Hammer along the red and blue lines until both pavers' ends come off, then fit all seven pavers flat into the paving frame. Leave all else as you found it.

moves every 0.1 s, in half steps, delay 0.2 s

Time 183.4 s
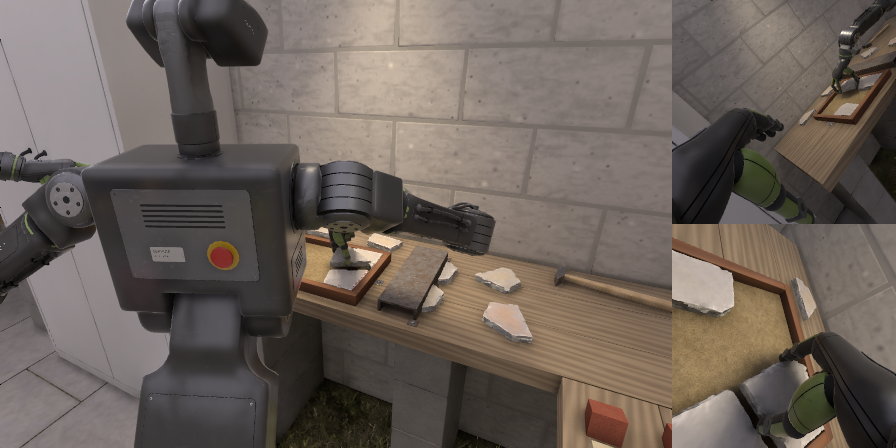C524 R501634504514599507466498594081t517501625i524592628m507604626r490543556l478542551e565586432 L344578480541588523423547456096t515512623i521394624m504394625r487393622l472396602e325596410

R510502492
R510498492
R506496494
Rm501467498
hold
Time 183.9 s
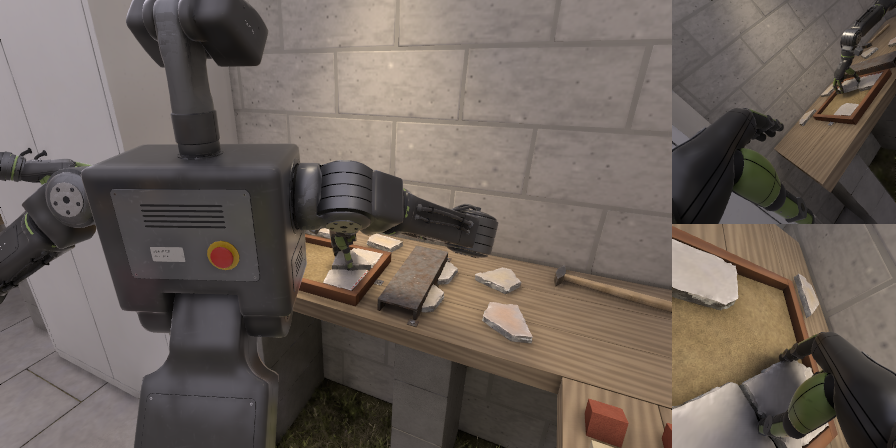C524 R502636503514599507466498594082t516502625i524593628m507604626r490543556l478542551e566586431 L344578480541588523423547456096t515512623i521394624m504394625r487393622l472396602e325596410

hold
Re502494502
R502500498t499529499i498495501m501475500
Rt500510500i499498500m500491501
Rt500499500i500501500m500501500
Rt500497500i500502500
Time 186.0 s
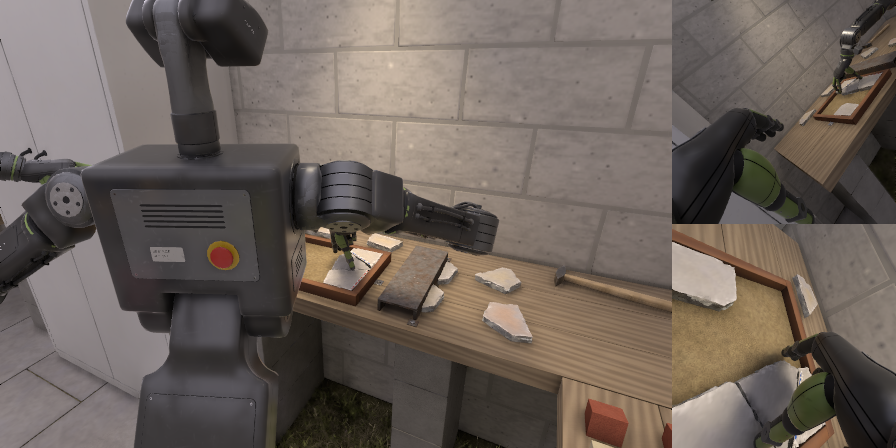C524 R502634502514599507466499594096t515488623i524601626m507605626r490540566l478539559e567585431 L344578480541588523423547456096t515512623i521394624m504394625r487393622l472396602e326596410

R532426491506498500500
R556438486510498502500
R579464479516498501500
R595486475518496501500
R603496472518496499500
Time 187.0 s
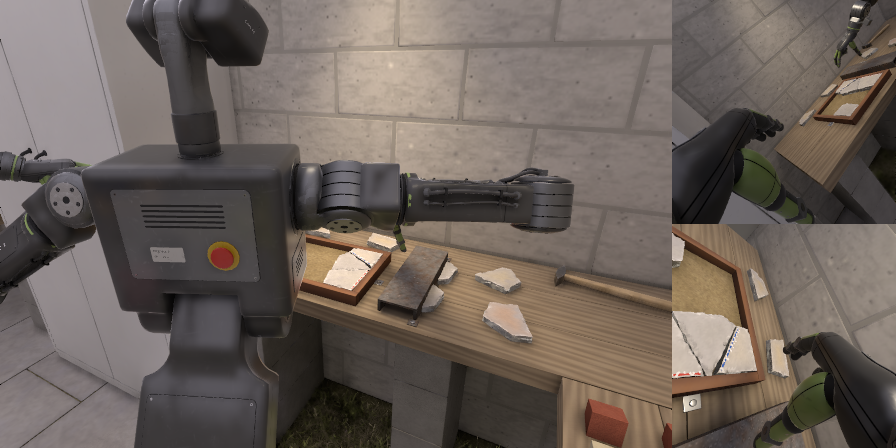C524 R538616495515595528462479590096t515487623i524606624m507606626r490540566l478539559e581558399 L344578480541588523423547456096t515512623i521394624m504394625r487393622l472396602e326596410

R599500478500500492500
R597500480496500494500e493466476
R587500483494498496500e495474482
R576498487492498498500e498486488
R574496487490500500500
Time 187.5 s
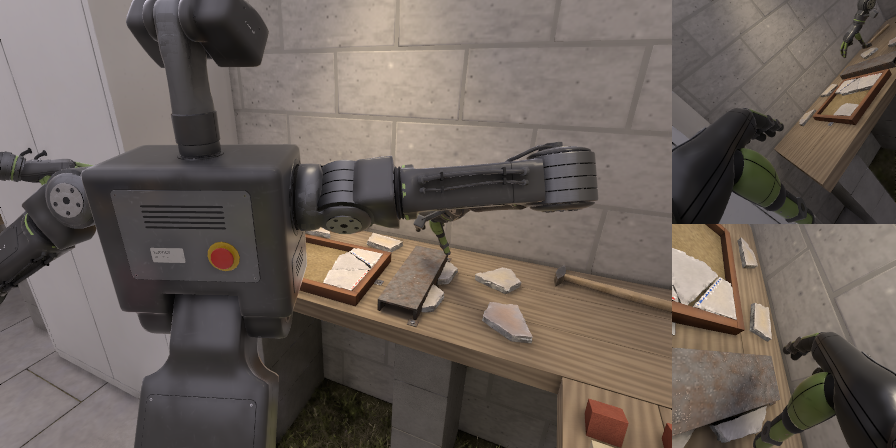C524 R565616489519594529460481590096t515487623i524606624m507606626r490540566l478539559e579544388 L344578480541588523423547456096t515512623i521394624m504394625r487393622l472396602e325596410

R578500485488500506500
R586498485486498508500
R594498485482498513500
R600498484479498517500
R598508484477498519500
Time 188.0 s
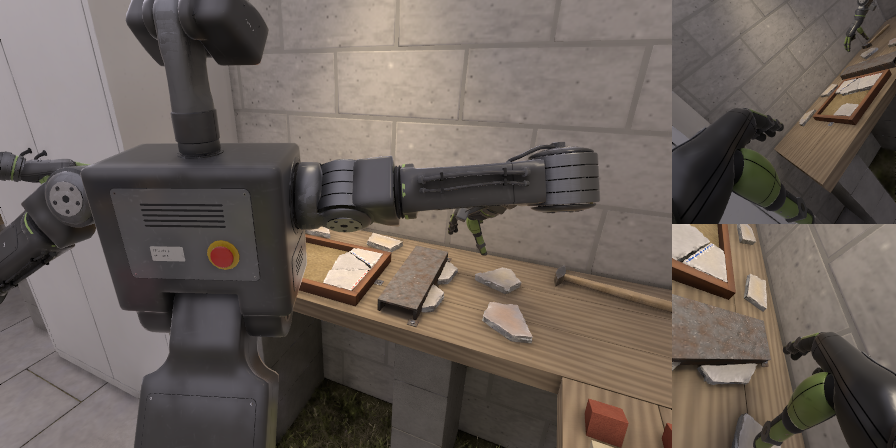C524 R587616485515597519460489591096t515487623i524606624m507606626r490540566l478539559e579544386 L344578480541588523423547456096t515512623i521394624m504394625r487393622l472396602e326596410

R594522485479498517500
R568544488482498513500
R538562491490500506500
R518560495
R506544496498500498500
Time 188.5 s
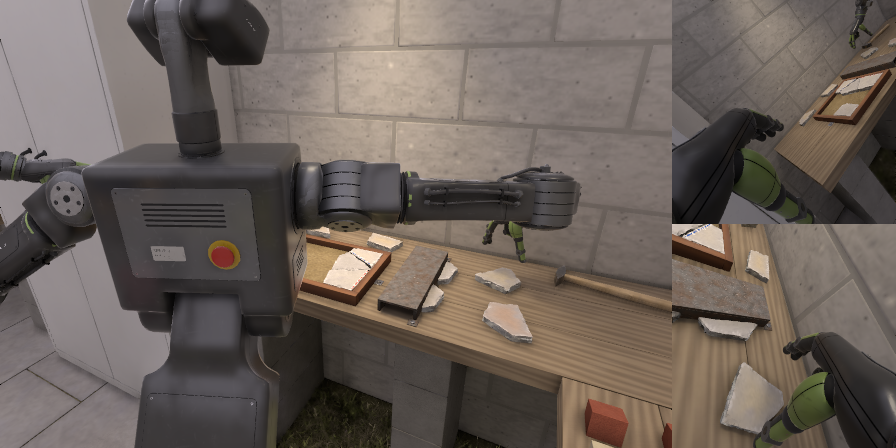C524 R609623481500600502458499591096t515487623i524606624m507606626r490540566l478539559e581556399 L344578480541588523423547456096t515512623i521394624m504394625r487393622l472396602e326596410

R500524498
hold
hold
hold
hold
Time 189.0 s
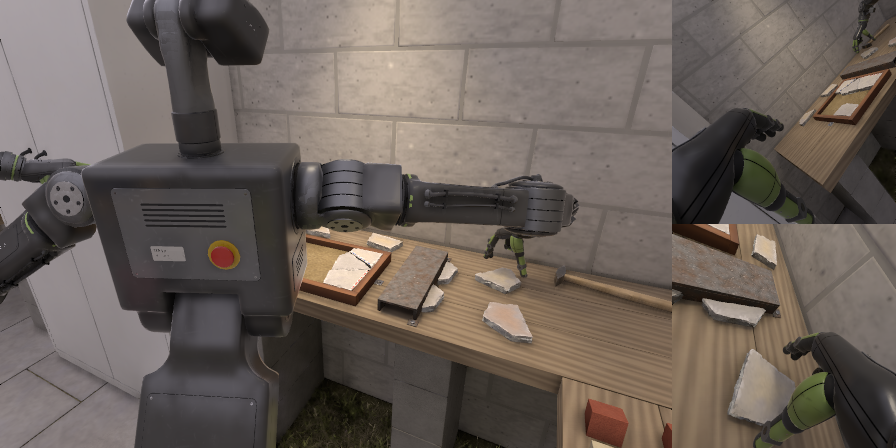C524 R610632481500600500458500591096t515487623i524606624m507606626r490540566l478539559e580562404 L344578480541588523423547456096t515512623i521394624m504394625r487393622l472396602e326596410

R498514502
R494532506
R494538506
R496536502
R498532500
R498528500t500507501i500492501m500495499
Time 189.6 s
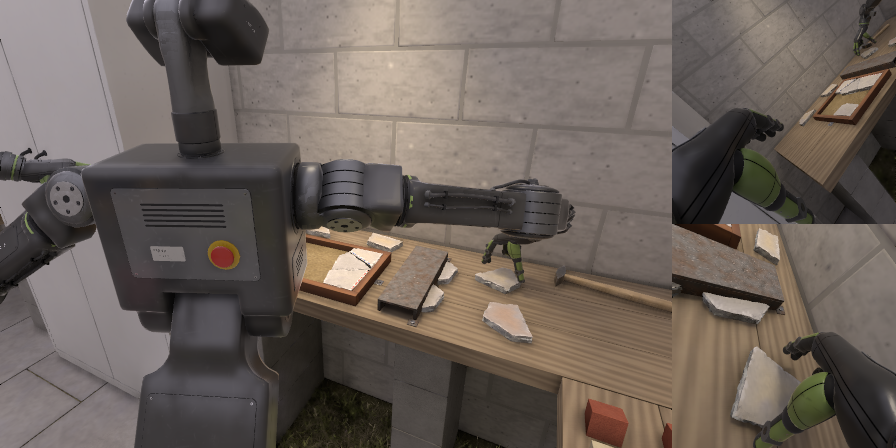C524 R609637482500600500458500591096t515487623i524606624m507606626r490540566l478539559e580564405 L344578480541588523423547456096t515512623i521394624m504394625r487393622l472396602e326596410

R500514498i500491501
Rt500507502i500492501m500496500
R500498500t500505501i500494500m500494500
Ri500499500m500494500
R498498500t500498500
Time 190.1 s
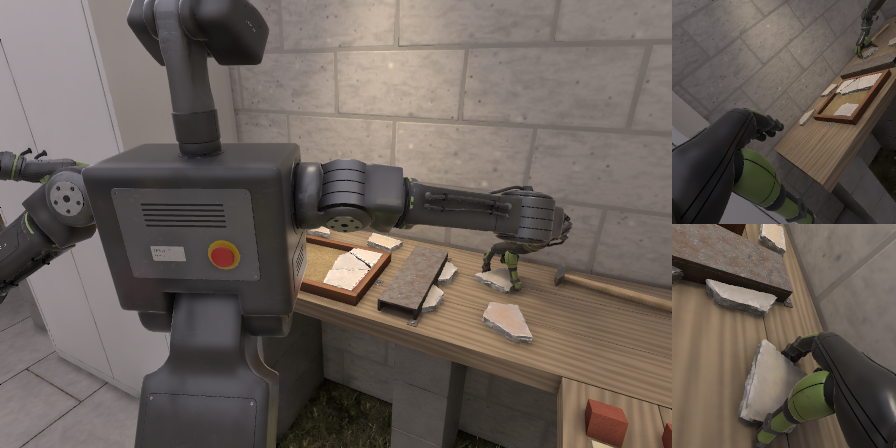C524 R609643482500600500459500591091t515494624i524597625m507602625r490540566l478539559e579567407 L344578480541588523423547456096t515512623i521394624m504394625r487393622l472396602e326596410

Rt500497500m500494500
Rm500494500
Rm500499500
Rt500514503i500491501m500493500r500500499l500500499
Rt501531503i499484501m499486499r500500497l501500497
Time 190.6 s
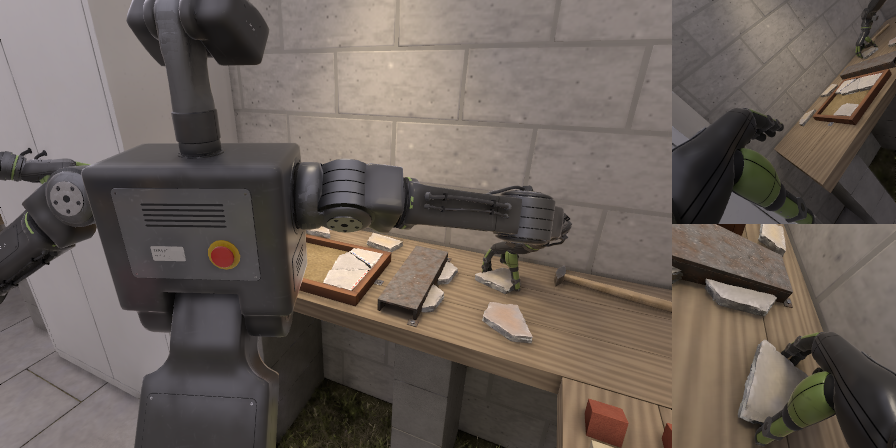C524 R609643482500600500459500591088t515492624i524597625m507594625r490540566l478539559e579567407 L344578480541588523423547456096t515512623i521394624m504394625r487393622l472396602e326596410

Rt501544501i499478501m499480498
R500496500r500500497
R500480500t501540499i499478500m500479497r500500497l501501497
R500458500i499477500
R500432500r500500497
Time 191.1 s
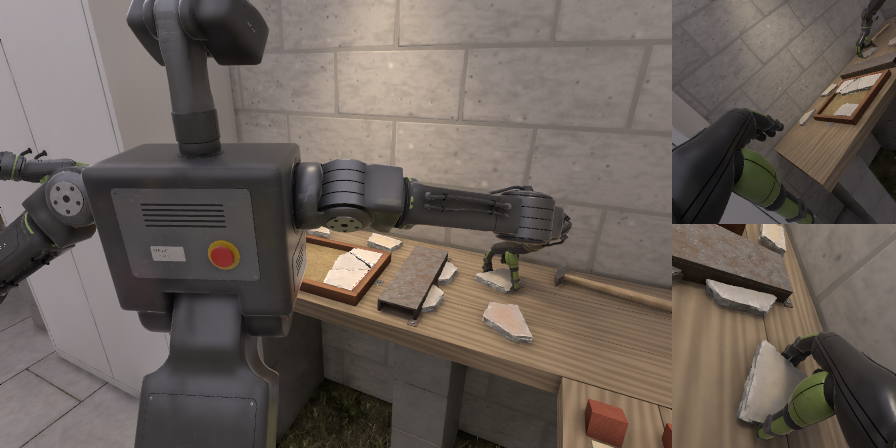C524 R609643482500600500459500591080t515498626i524594626m506592625r490540563l479539557e579567407 L344578480541588523423547456096t515512623i521394624m504394625r487393622l472396602e326596410

R496414500500500500500t502539499r500500497l500500498
R482410503500492500500
R466422507500484500500r499501497l500500498
R440450514500472502500
R421474521500460502500
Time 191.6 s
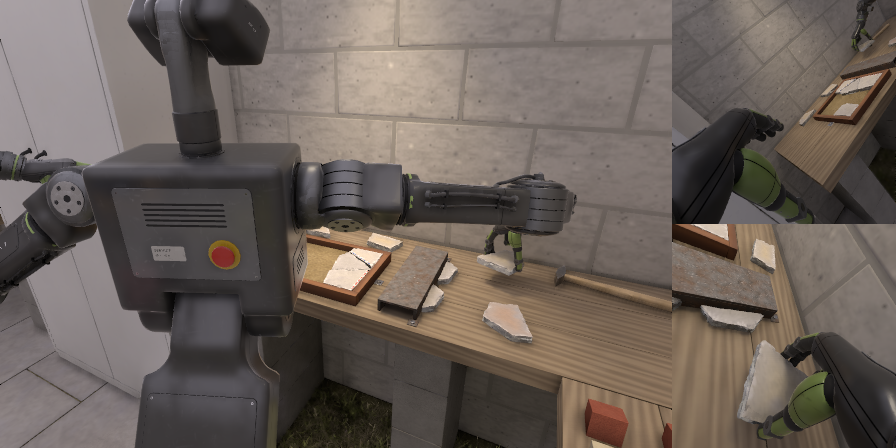C524 R608627482500600500456500590080t515498626i524594626m507592625r491540559l479540553e580560402 L344578480541588523423547456096t515512623i521394624m504394625r487393622l472396602e326596410

R405490525500450502500r500501499l500501499
R397496528500448500500
R395498528500446500500
R397496526500446502500r500501499l500501500
R395494526500446502500e492516550
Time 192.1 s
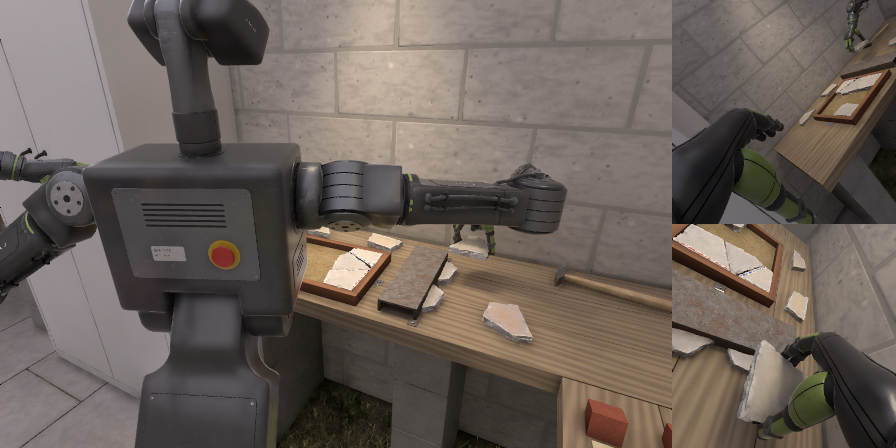C524 R587620488500600500426500567080t515498626i524594626m507592625r490542557l479541551e580561405 L344578480541588523423547456096t515512623i521394624m504394625r487393622l472396602e326596410

R395496524500446502500e488518554
R397494524500448502500e484522559
R397498524500448500500
R395496526500446500500
R397496526500448502500
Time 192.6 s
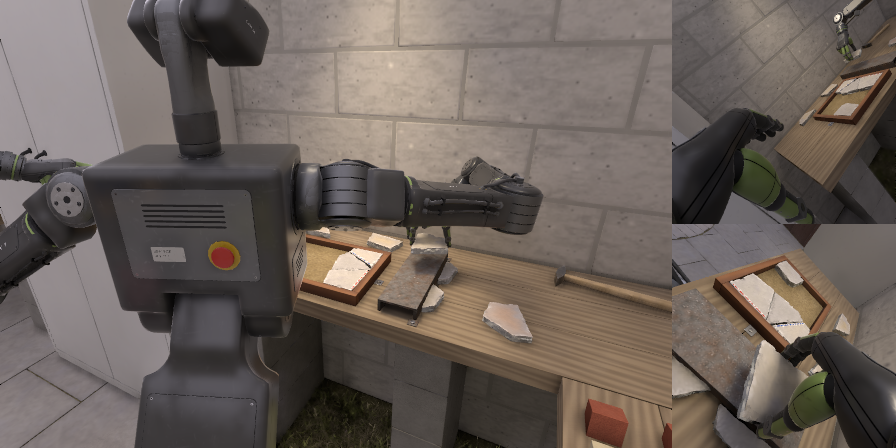C524 R558620494500600500403500523080t515498626i524594626m507592625r490542556l478542551e577567419 L344578480541588523423547456096t515512623i521394624m504394625r487393622l472396602e325596410

R397496526500448502500
R397496526500448502500
R397496526500446502500e443512584
R397496524500446500500e437504582
R397496524500448500500e429500583
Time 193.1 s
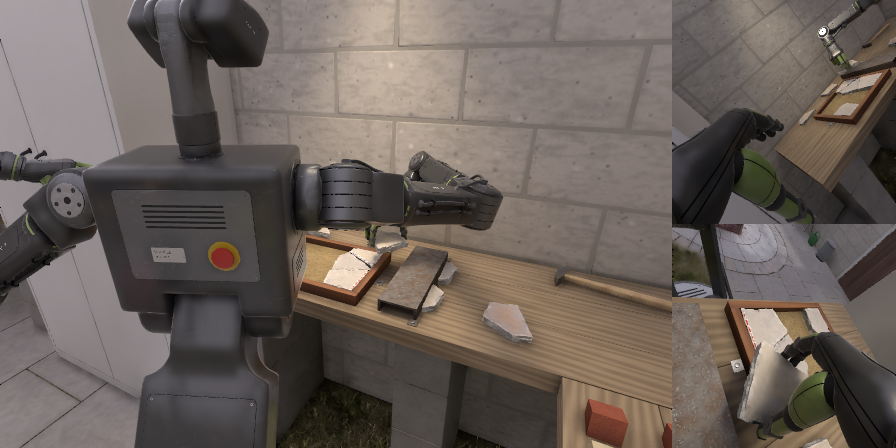C524 R530620502500600500404500473080t515498626i524594626m507592625r490542556l478542551e567573439 L344578480541588523423547456096t515512623i521394624m504394625r487393622l472396602e325596410

R397496524500448500500
R401496526500448500500
R405496523500450502500
R417502519500456502500
R432510514502464500500
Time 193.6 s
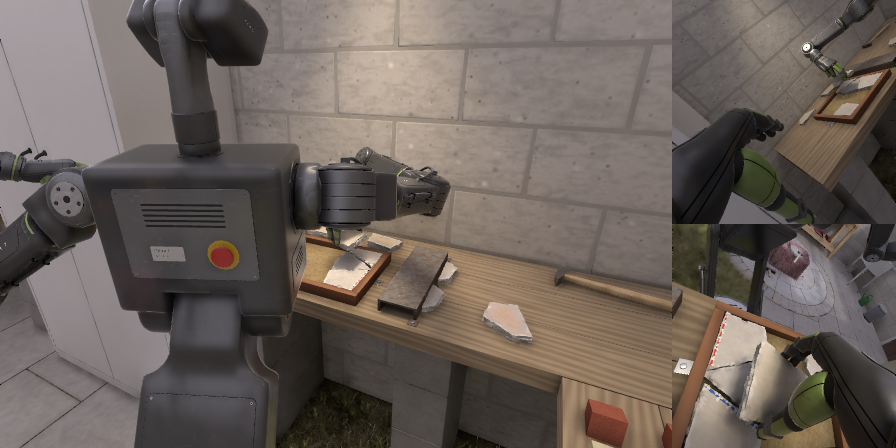C524 R502620509500600500429500430080t515498626i524594626m507592625r490542556l478542551e546574461 L344578480541588523423547456096t515512623i521394624m504394625r487393622l472396602e326596410

R454526510502474500500
R472540505500484500500
R488544500
R496536498
R502518498502500502500
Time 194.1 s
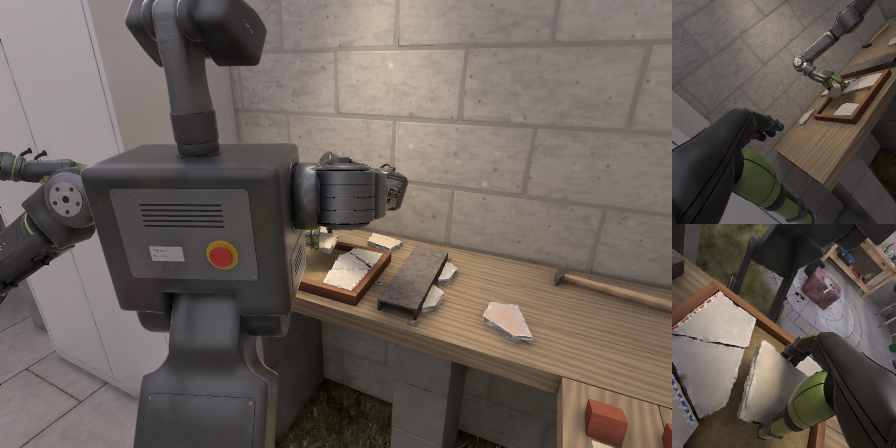C524 R485626513500600500453500412080t515498626i524594626m507592625r490542556l478542551e527575471 L343579480541588523423547456096t515512623i521394624m504394625r487393622l472396602e326596410

hold
R502496498
hold
Rt503539499r500501500
hold
R504496496
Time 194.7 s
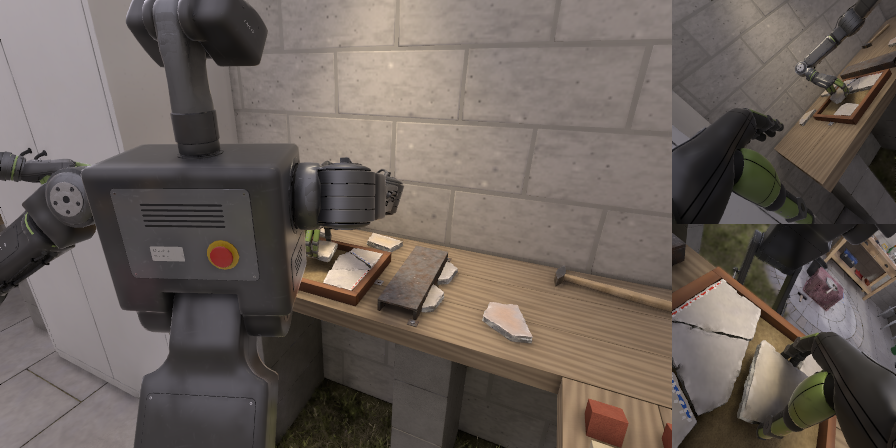C524 R485632513500600500453500412080t515498626i524594626m507592625r490542556l478542551e525578470 L344578480541588523423547456096t515512623i521394624m504394625r487393622l472396602e326596410

hold
hold
R502494498
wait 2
R502506494500498500500
R504516490
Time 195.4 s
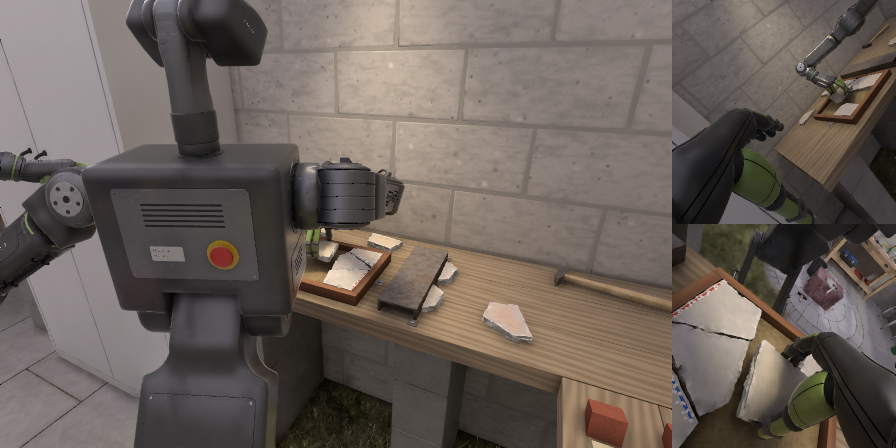C524 R485632513500600500453500412080t516498626i524594626m507592625r490543556l478542551e526578470 L344578480541588523423547456096t515512623i521394624m504394625r487393622l472396602e326596410

R502522492500498500500
R502520496t501538499
R500520496
R502518496e494502502
R502510492500498500500
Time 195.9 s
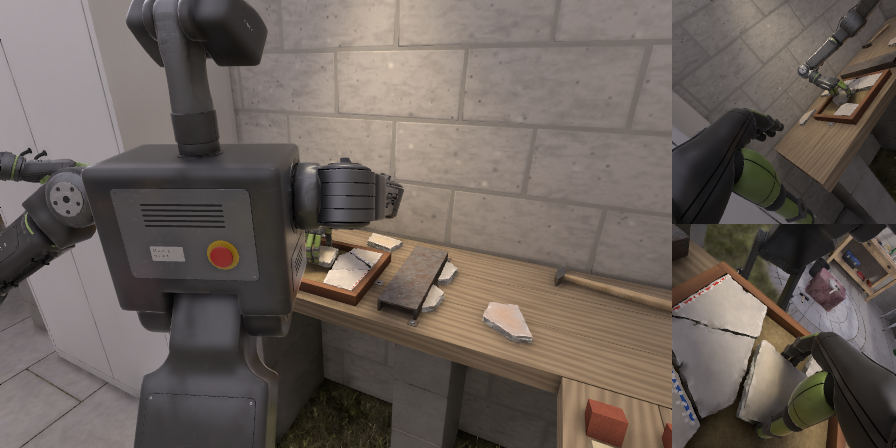C524 R485637512500600500455500411080t516498626i524594626m507592625r490543556l478542551e525580470 L344578480541588523423547456096t515512623i521394624m504394625r487393622l472396602e326596410

R503500486500496500500
R503498482
R503498484500498500500
R502496488500498502500
R502498494t500529501i498483500m500485498
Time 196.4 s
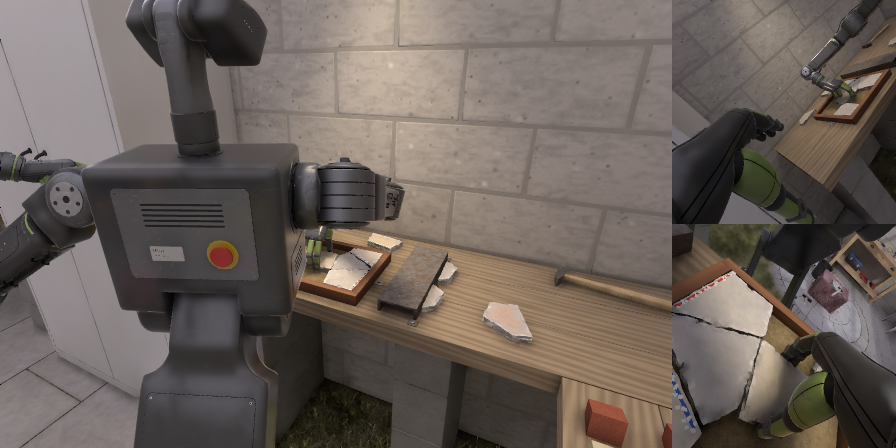C524 R485640510500600500456500410080t516498626i524593626m507592625r490543556l478542551e526581469 L344578480541588523423547456096t515512623i521394624m504394625r487393622l472396602e326596410

Rt500510502i499494501m500495500
Rt500499500i500501500m500501500
Rt500498500i501503500m500503500
R502496498m500502500
R502482498i500501500
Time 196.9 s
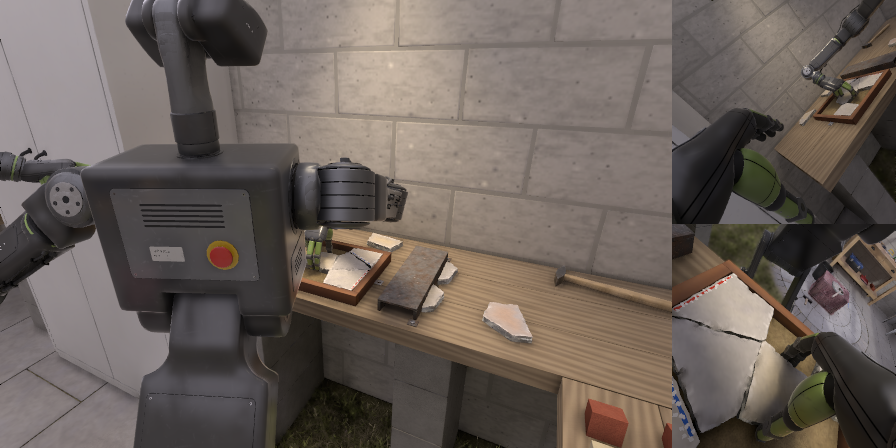C524 R485640508500600500457500410084t516495625i524595626m507593625r490543556l478542551e527581468 L344579480541588523423547456096t515512623i521394624m504394625r487393622l472396602e326596410

R502462498
R502438498t500501500
R502420500t500501500i500502500m500505500r500500503l500500502e516456509
R502416500498508502500t499500500i500503500r500498506l500499503e520450507
R504418502496518506500r500499504e522462501
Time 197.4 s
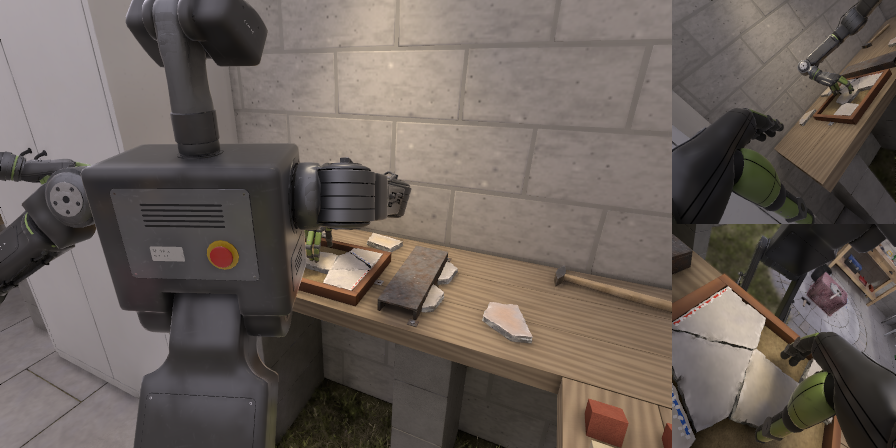C524 R485630508499600500457500410085t516495625i524597626m507595625r490543556l478542551e529579469 L344578480541588523423547456096t515512623i521394624m504394625r487393622l472396602e326596410

R506436502494530512500t500498500r500498506l501498505e530480491
R510456504493540516500r500498504l500499503e535494485
R512468506491548520500l500500503
R512476504491550520500r500500502l500500502
R510480504491552520500
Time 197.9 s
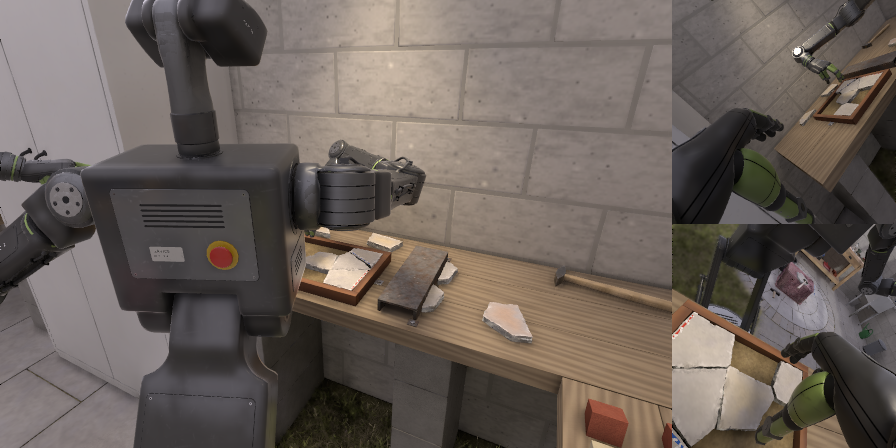C524 R486613510489599497436491424090t515494625i524600626m507599625r490540564l478540557e537570468 L344579480541588523423547456096t515512623i521394624m504394625r487393622l472396602e326596410

R510480504491552522500
R510480504491552522500l500500501
R512480504493554520500
R512480504493554520500l501499501
R510480502491552522500
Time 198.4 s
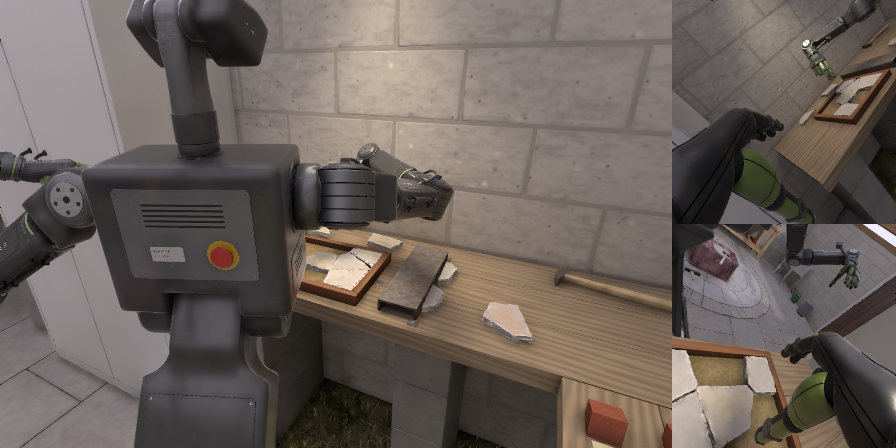C524 R488608511468595498412470464091t515494625i524600626m507599625r490540566l478540559e550576457 L344578480541588523423547456096t515512623i521394624m504394625r487393622l472396602e325596410

R508480502491550522500
R508482502493546518500
R508484502495540516500
R506488500495532514500
R504492500496522510500
